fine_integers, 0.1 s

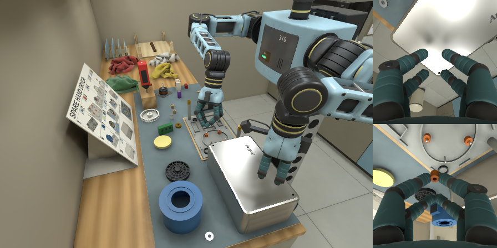R 433 115 986, 21 23 -95, -74 67 0, 8, tips 18 -12 131, 19 12 131, -19 7 130, -19 -7 129. L 382 415 1042, 0 0 -100, -72 -70 0, 19, tips 19 18 131, 19 -18 131, -19 -17 131, -19 17 131. Base. Camera 655 659 1440, -20 -76 -62, -96 28 -3
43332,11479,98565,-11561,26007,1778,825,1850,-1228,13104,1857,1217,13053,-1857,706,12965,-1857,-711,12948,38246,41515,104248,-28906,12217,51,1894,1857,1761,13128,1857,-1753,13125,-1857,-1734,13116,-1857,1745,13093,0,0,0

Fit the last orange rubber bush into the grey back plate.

43103,14398,94389,-10793,26204,1707,0,1850,-981,13004,1857,968,12956,-1857,789,12947,-1857,-795,12927,38252,41492,104252,-28915,12222,47,1875,1857,1714,13122,1857,-1801,13119,-1857,-1727,13120,-1857,1740,13098,1,8,1
